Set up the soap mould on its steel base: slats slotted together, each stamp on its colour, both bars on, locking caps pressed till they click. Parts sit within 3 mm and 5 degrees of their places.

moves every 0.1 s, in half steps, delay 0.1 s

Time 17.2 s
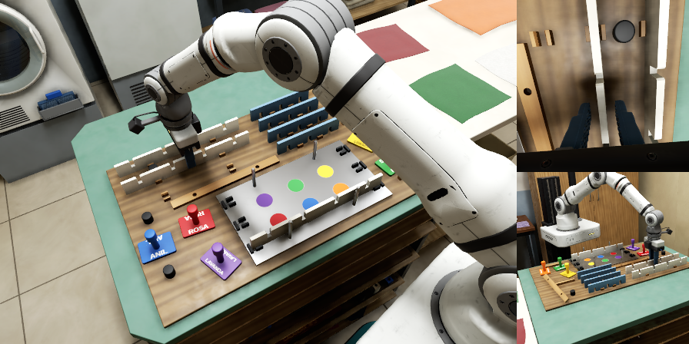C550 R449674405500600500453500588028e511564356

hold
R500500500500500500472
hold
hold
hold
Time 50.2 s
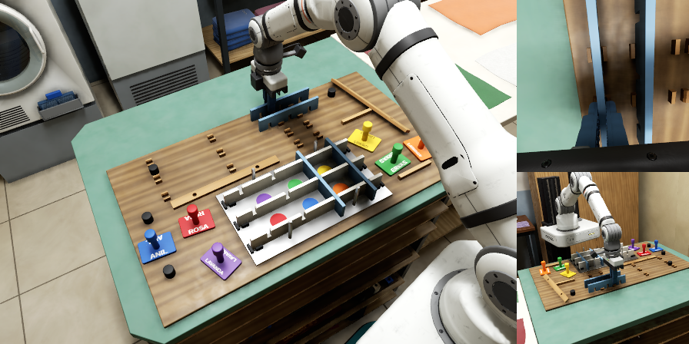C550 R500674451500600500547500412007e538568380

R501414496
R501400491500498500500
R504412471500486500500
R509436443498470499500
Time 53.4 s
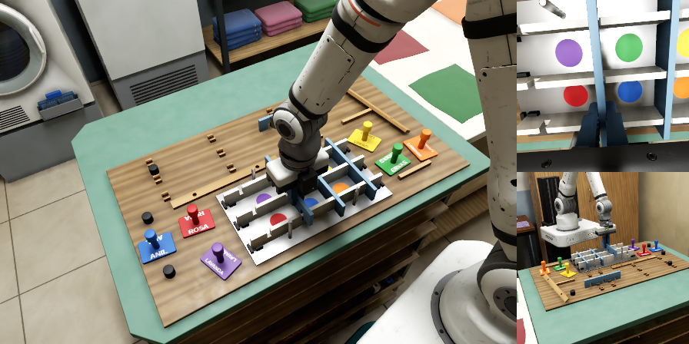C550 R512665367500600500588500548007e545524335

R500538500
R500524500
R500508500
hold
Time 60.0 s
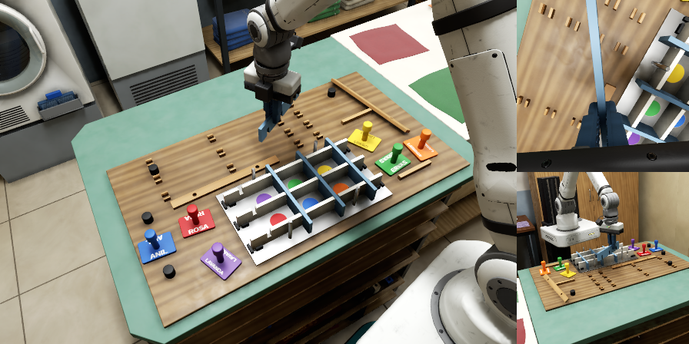C550 R501649409500600500589500454007e544533351

R485500389500440500500
R485500389500440500500
R485500389498438499500
R485500389498440499500
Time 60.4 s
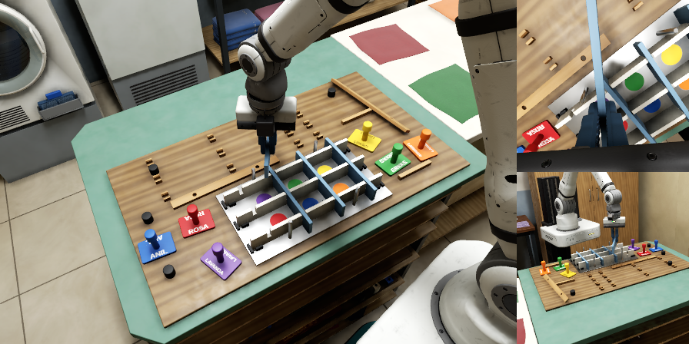C550 R498649385500600501600500497007e545525338

R486504392500440500500
R487512398499444502500
R489528419497456500500
R492540443498472499500
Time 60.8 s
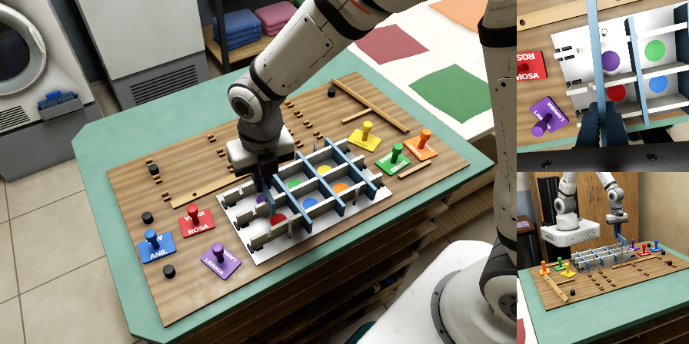C550 R495650362500600500592500539007e545521327

R495538469500486500500
R498528489
R500516497
R500510500
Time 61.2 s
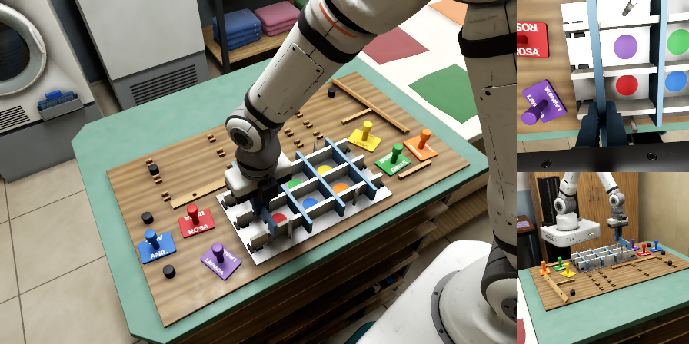C550 R494658357500600500588500548007e540523326

hold
hold
hold
R500504500
R500510500
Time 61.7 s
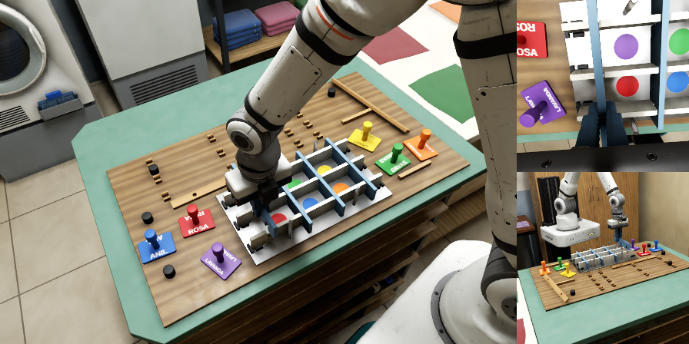C550 R494659357500600500588500547007e540524327

R500516500
R500520500
R500530500
R500538500
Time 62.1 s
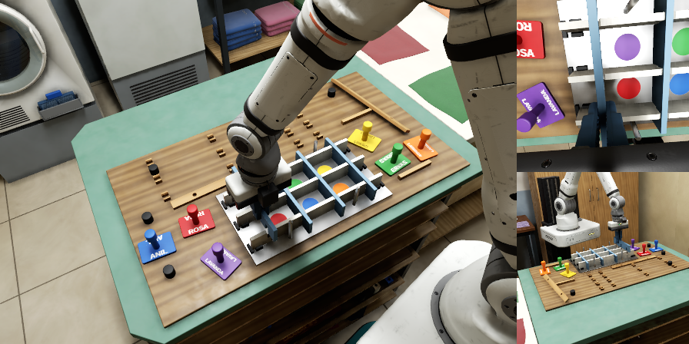C550 R494662357500600500588500547007e537525328

R500542500
R500538500
R500522500
R500508500
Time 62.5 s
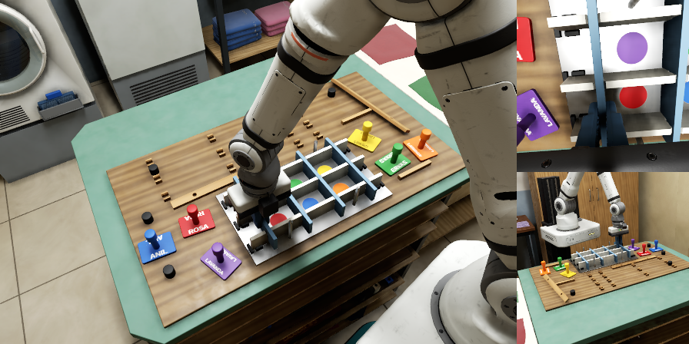C550 R494670357500600500588500547007e532529332

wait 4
R500500500
hold
hold
R500500500500500500515
hold
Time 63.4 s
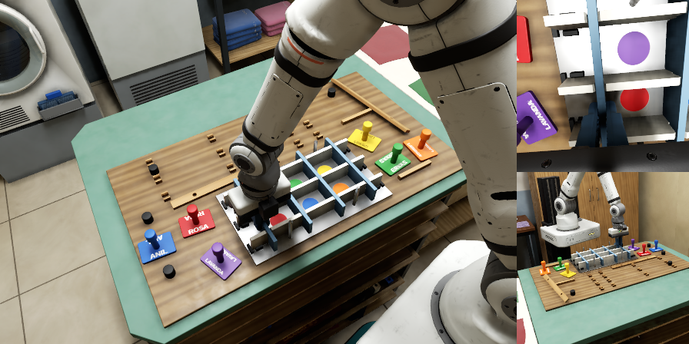C550 R494671357500600500588500547007e531530333

hold
hold
hold
R500500500
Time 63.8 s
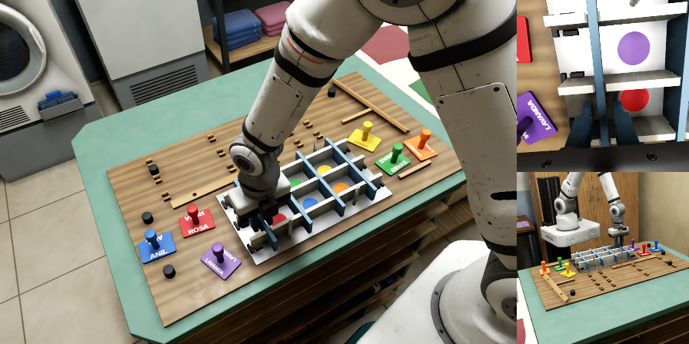C550 R494672357500600500588500547022e531530333

R500482500
R500448500
R490422490500502500520
R470418474500508500500
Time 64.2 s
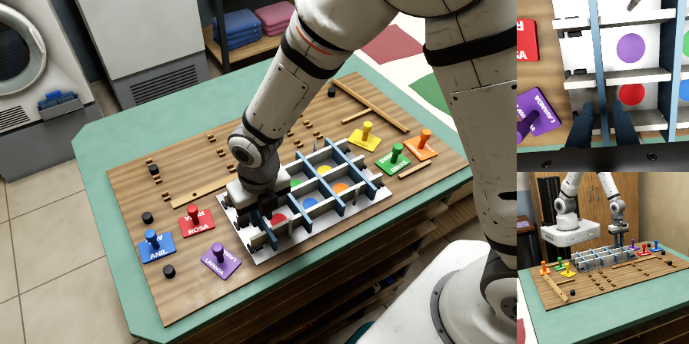C550 R493664357500600500588500547022e534527331

R446438455500514500500
R425468440498520499500
R425498437498520499500
R435518447500516500500
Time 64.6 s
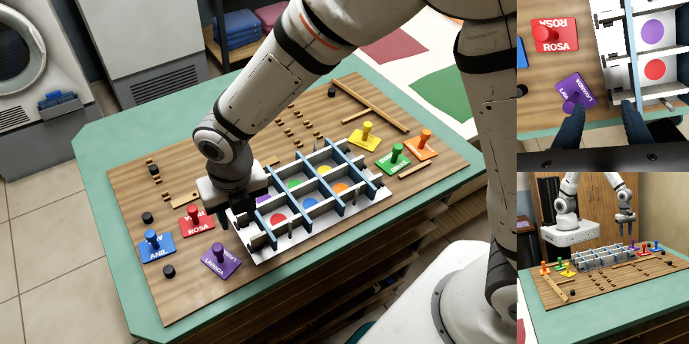C550 R481654346501600500593499537042e537523322

R455524463499508502500
R477522481
R492516494
hold
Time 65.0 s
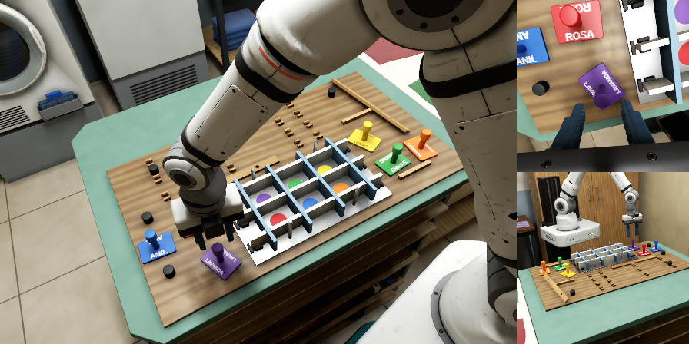C550 R473658340500600500595500532042e529527319

hold
hold
R502520501
R503538500500502500500
R500540500
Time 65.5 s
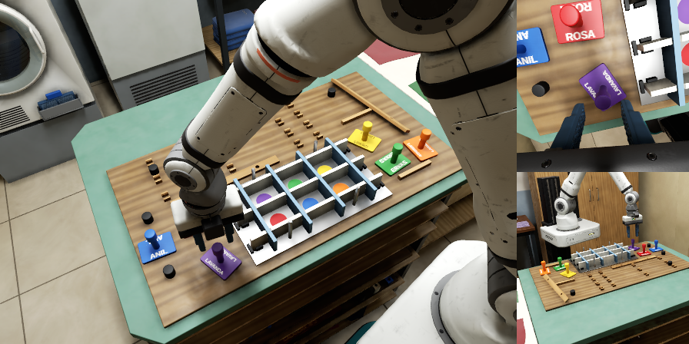C550 R473660340500600500595500532042e528528320

R500528500
R501518498
R501512498500500500468
R500506500
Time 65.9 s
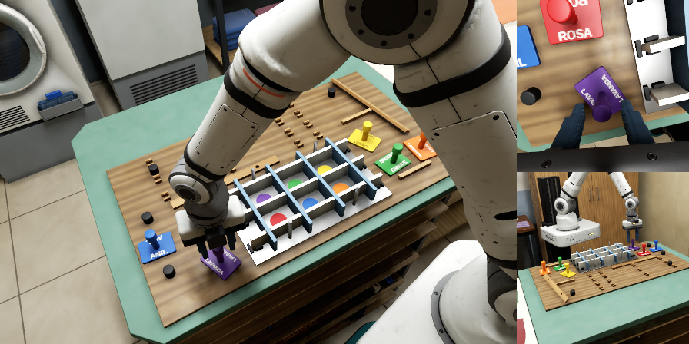C550 R473667340500600500595500531042e523531321

hold
hold
hold
hold
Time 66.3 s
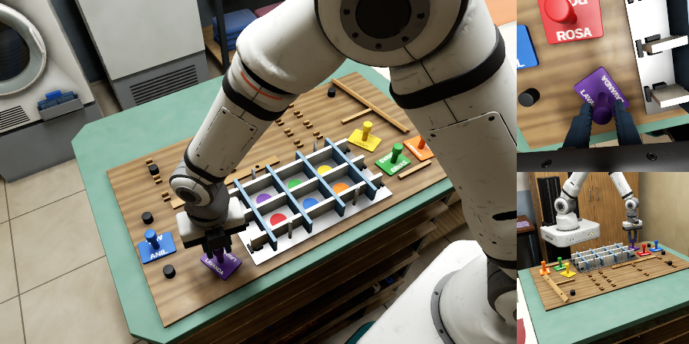C550 R473668340500600500595500531025e523532322

R500496500
R500472500
R500444500
R502416501
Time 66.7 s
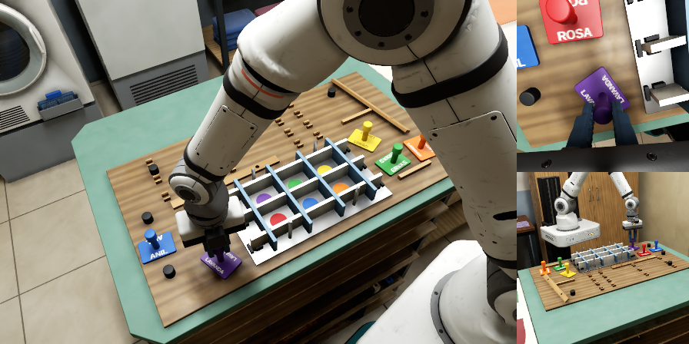C550 R473665340500600500595500531020e524531321

R504402505500496500500
R512418518500486500500
R521444532500472500500
R531468549501454498500
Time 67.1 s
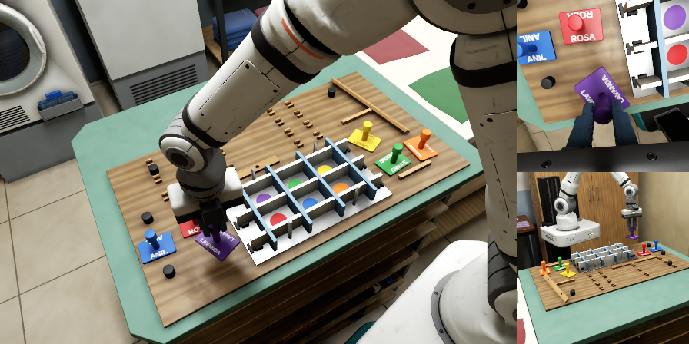C550 R474647341500600500593500536020e536523318

R538482561501440498500
R543492567501432498500
R544498570501430498500
R542500572501430498500
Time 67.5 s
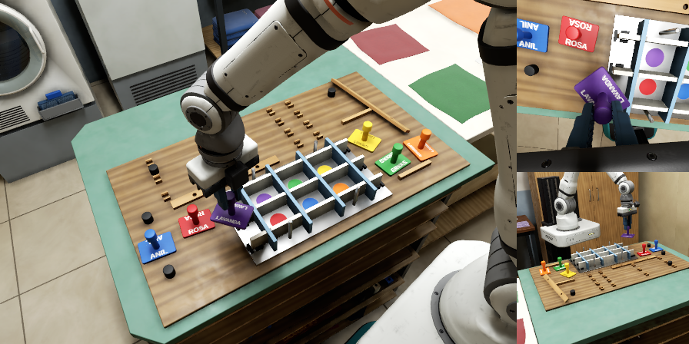C550 R482642354500600500571500570020e543521321

R542502572501430498500
R540508565503432500500
R537516558503438500500
R529528545501454498500
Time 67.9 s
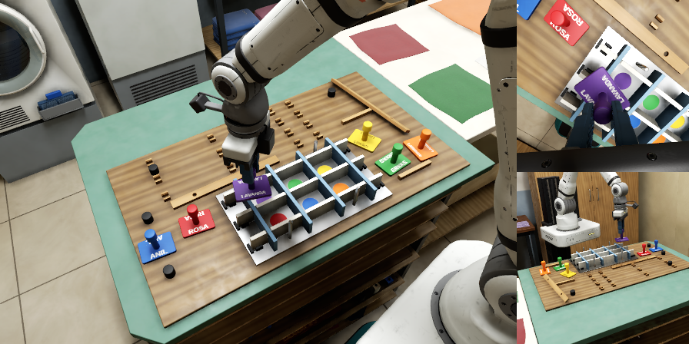C550 R491643368500600500528500596020e546521327

R519538533500472500500
R509536519500486500500
R505526506
R502516501
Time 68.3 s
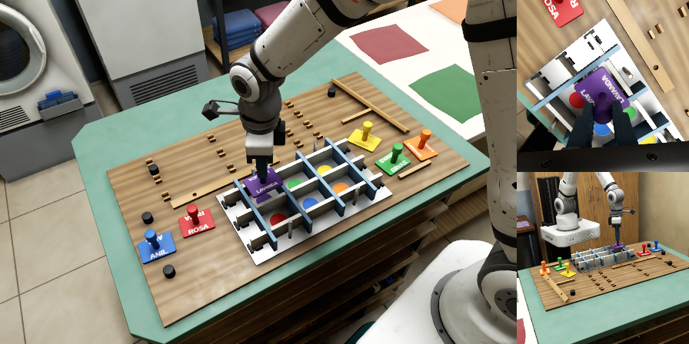C550 R495650376500600500504500600020e544524333

R500510500
hold
hold
hold
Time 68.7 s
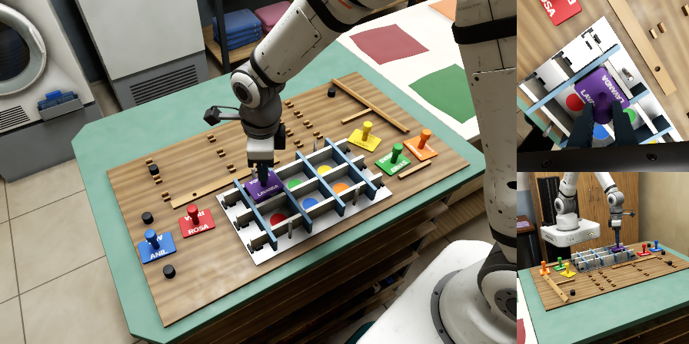C550 R495653376500600500503500600020e542525334

hold
R500504500
R498510499500502500500
R498516499
R500520500
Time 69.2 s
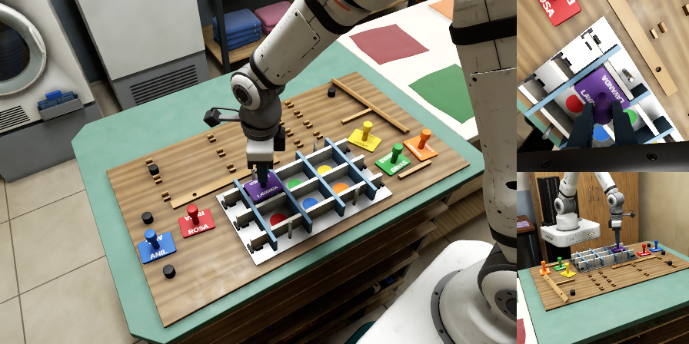C550 R495654376500600500504500600020e542525335

R500530500
R500538500
R500542500
R500540500
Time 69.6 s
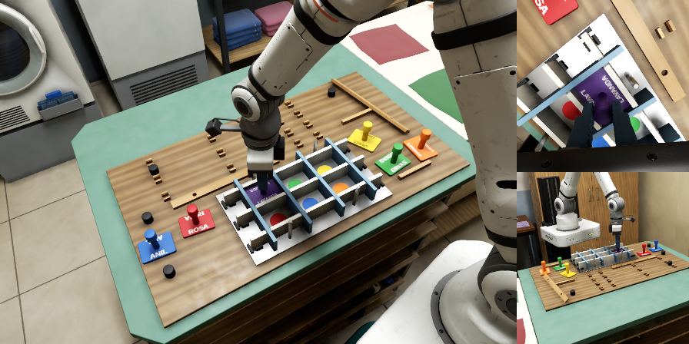C550 R495661376500600500504500600020e539528338

R500524500
hold
hold
R501502498500500500514
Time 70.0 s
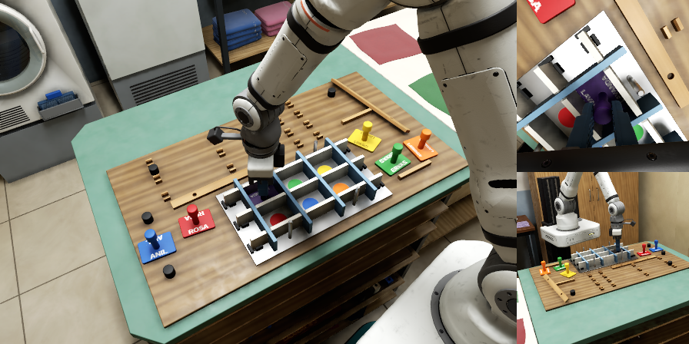C550 R495665376500600500504500600020e536531340

hold
hold
hold
R500494500
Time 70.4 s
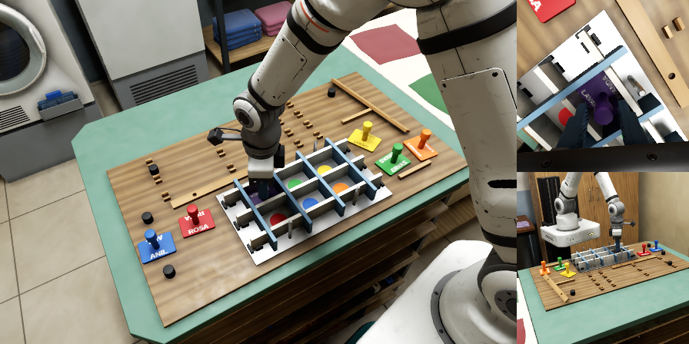C550 R495666376500600500504500600034e536531340

R496468499
R486442495500500500508
R457440484500504500500
R428456474500508500500
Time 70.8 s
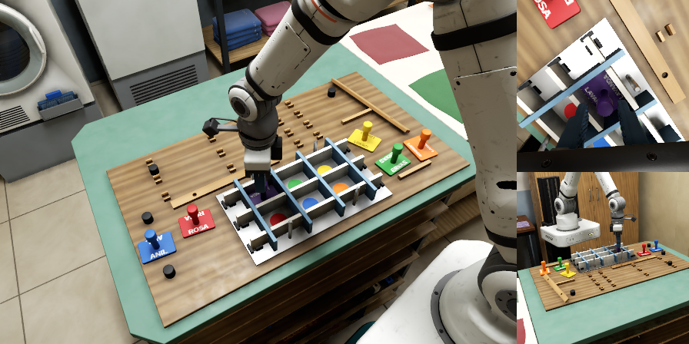C550 R493658375500600500505500600036e538528337

R408478467500508500500
R404492466500510500500
R404500466499510502500
R407506466499510502500
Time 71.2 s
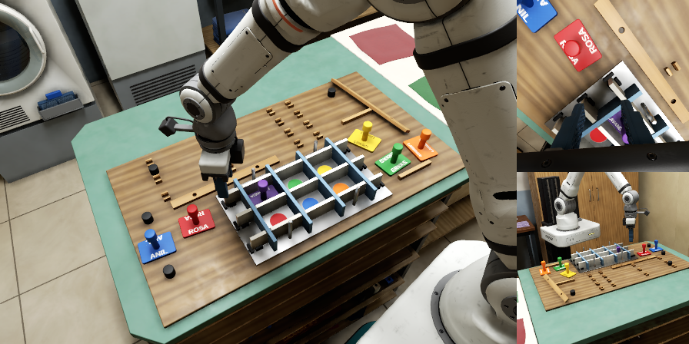C550 R473653368501600500512500599042e532529332

R422514472
R442520478
R469522488500502500500
R489518495
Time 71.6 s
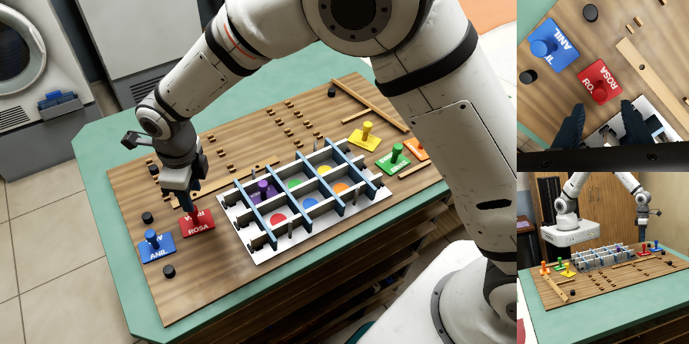C550 R458657363501600500515500599042e522536331

R497508500
R500502500
hold
hold
R500518500
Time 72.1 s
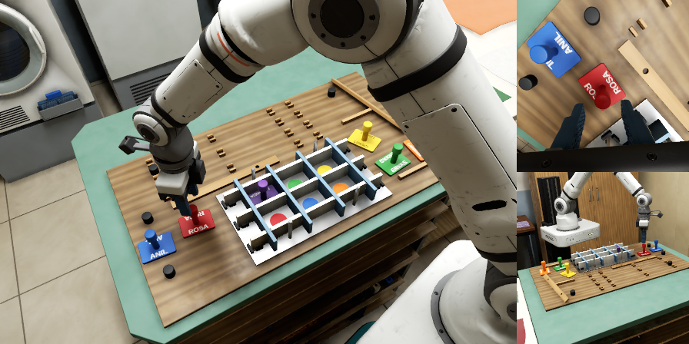C550 R458659363501600500516500599042e520537331

R503538500
R503542500
R500530500
R500518500
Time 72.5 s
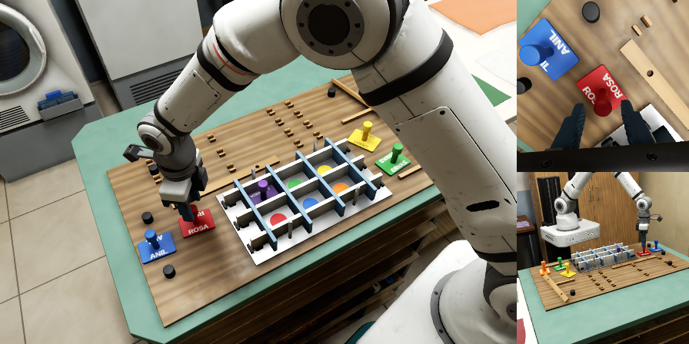C550 R458665363501600500516500599042e517540332

R500512500
hold
hold
R500498500499500502468
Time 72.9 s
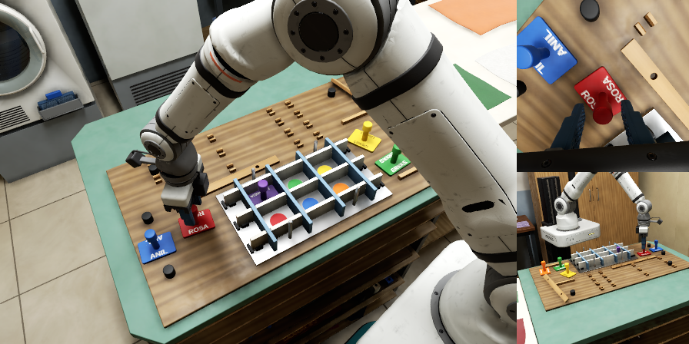C550 R458668363501600500516500599042e516542333

hold
hold
hold
hold
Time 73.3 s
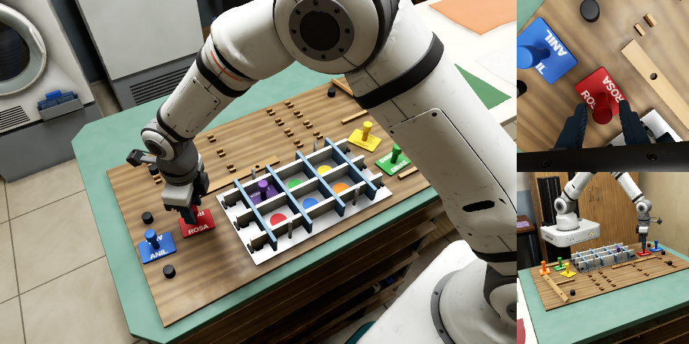C550 R458668363500600500516500599032e516542333

hold
hold
hold
R500496500
R501476498
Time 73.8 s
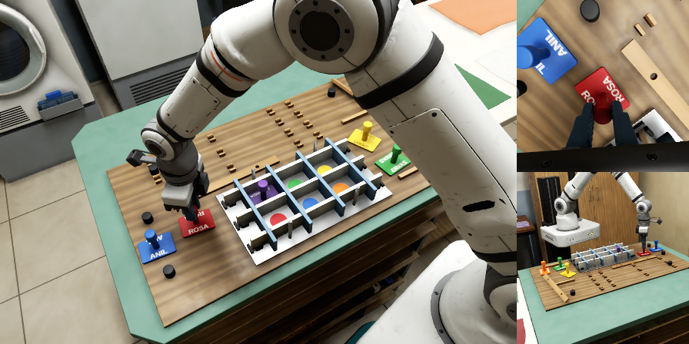C550 R458668363500600500516500599020e516542333

R501450498
R501424498
R506408499
R529412501501498498500
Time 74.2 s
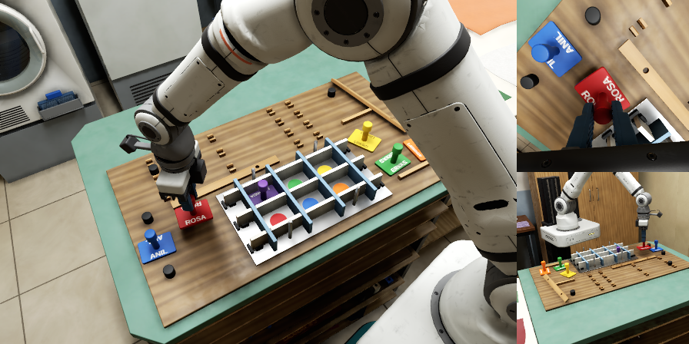C550 R458656362500600500516500599020e520537331

R556428500501496498500
R582458499500492500500
R596482499500490500500
R603494499500492500500
